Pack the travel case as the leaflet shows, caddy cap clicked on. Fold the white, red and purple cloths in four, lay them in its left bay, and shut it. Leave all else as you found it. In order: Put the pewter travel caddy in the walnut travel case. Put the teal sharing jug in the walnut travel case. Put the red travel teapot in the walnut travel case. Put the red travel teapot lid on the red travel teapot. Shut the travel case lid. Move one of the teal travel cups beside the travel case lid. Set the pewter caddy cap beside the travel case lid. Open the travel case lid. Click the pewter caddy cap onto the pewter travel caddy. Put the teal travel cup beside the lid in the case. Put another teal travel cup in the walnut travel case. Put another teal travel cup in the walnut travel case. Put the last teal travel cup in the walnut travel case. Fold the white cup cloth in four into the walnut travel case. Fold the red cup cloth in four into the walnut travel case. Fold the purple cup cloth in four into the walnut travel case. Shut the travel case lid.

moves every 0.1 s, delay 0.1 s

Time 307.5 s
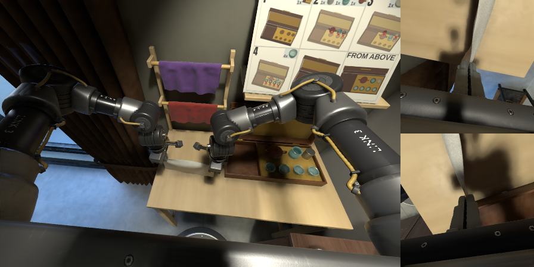C551 R514655328495599513516488598002e570558327 L458655337502599512484512402002e404556331 E505552

R502500499501502500500 L504500504501503500500
R505500499501505500500 L508500509501505500500
R506501500501506500500 L510500512500506500500
R506501500501507500500 L510500512500506500500
R506501500501507501500 L510500512501507499500
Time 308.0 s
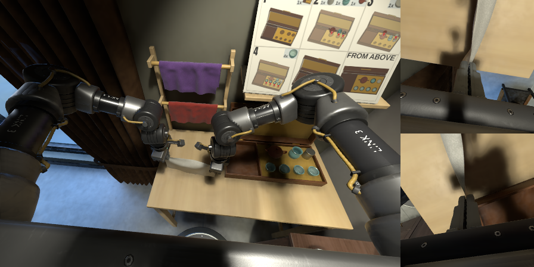C551 R516655328496599514522487597002e571558327 L461655340502599512478512403002e407556332 E505552

R506500500501506501500 L510500511501507499500
R506500500501506500500 L510500511501506500500
R505500499501506500500 L511500511501506500500
R505500499501506500500 L510500512501506500500
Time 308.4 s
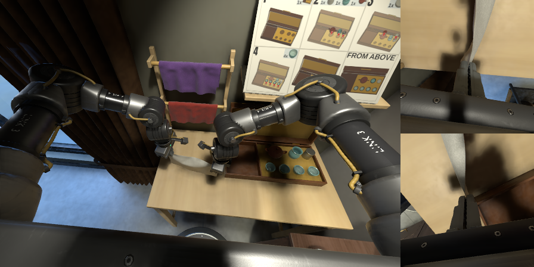C551 R518655328496599516530486594002e573559326 L465655345504599513469513406002e410556333 E505552

R506500500500506500500 L510500512501507499500
R506500500500507500500 L510500511501507499500
R505500500501507501500 L509500511501506500500
R505500499501506501500 L510500511501506500500
